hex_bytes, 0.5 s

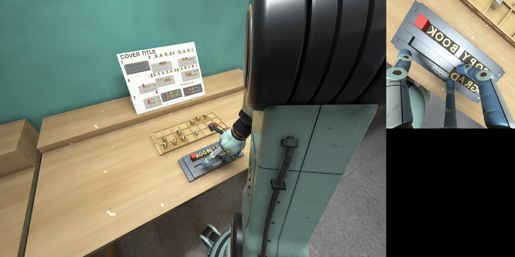R 111 529 399, -28 95 14, 80 15 59, 68, tips 0 -87 145, 19 10 147, -15 8 146. Base. Camera 577, 0 69 72, 100 0 0

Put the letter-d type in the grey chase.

80B81484A83C5DD869A1B800800800800800800800800800800800800
